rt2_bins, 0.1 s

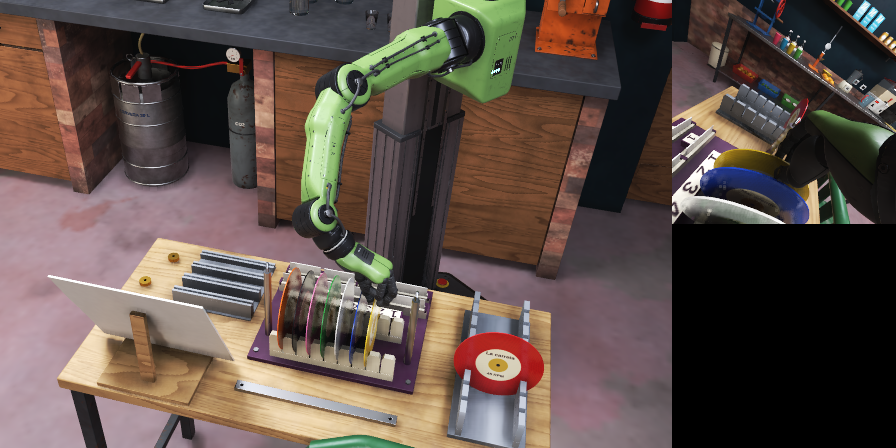R 369 -611 963, 8 9 -99, 83 55 11, 6, tips 14 37 125, 24 58 125, 6 59 125, -11 43 56. Base. Camera 1116 -1383 1956, -60 53 -60, 64 77 4

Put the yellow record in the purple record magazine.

0 128 128 128 128 128 128 223 128 128 128 128 128 128 128 128 128 128 128 128 128 128 128
